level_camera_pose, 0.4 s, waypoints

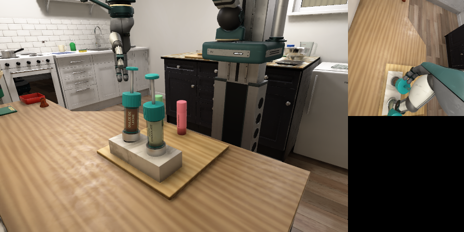R -143 96 559, 13 80 -59, -17 60 78, 58, tips 15 10 125, 24 84 125, 7 83 125. Base. Camera 365, -1 38 92, 100 2 0
R464524390513580441483560578058t500500500i500500500m500500500 B500500500

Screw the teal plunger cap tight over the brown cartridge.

R468524393524577442455562564058m500501500
